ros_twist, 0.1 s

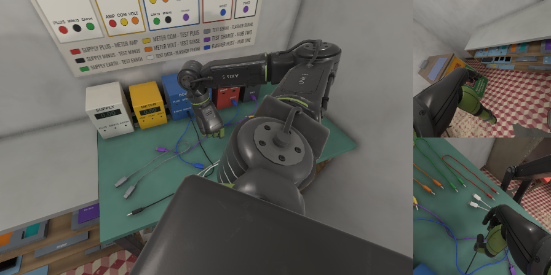R 218 -513 74, 20 -36 -91, -79 50 -37, 14, tips 17 26 106, 18 67 108, 6 44 74, -10 41 66, -22 39 60. L 331 326 259, 0 0 -100, -100 0 0, 96, tips 15 12 123, 21 -106 124, 4 -106 125, -13 -107 122, -28 -104 102. Base. Head -67 50. Camera 50 -72 575, 26 -60 -76, -92 -39 0

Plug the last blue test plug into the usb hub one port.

right_twist: {linear: {x: 0.030, y: 0.126, z: -0.014}, angular: {x: 0.05, y: 0.29, z: -0.94}}
right_gripper: {position: 0.014}
right_thumb: {thumb_x: 0.000, thumb_y: 0.000, thumb_z: 0.000}
right_index: {index_x: 0.000, index_y: 0.000, index_z: 0.000}
right_middle: {middle_x: 0.000, middle_y: 0.000, middle_z: 0.000}
right_ring: {ring_x: 0.000, ring_y: 0.000, ring_z: 0.000}
right_little: {little_x: 0.000, little_y: 0.000, little_z: 0.000}
left_twist: {linear: {x: 0.004, y: 0.003, z: -0.002}, angular: {x: 0.00, y: 0.00, z: 0.00}}
left_gripper: {position: 0.096}
left_thumb: {thumb_x: 0.000, thumb_y: 0.000, thumb_z: 0.000}
left_index: {index_x: 0.000, index_y: 0.000, index_z: 0.000}
left_middle: {middle_x: 0.000, middle_y: 0.000, middle_z: 0.000}
left_ring: {ring_x: 0.000, ring_y: 0.000, ring_z: 0.000}
left_little: {little_x: 0.000, little_y: 0.000, little_z: 0.000}
cmd_vel: {linear: {x: 0.000, y: 0.000}, angular: {z: 0.00}}
head: {pan: 0.00, tilt: 0.00}
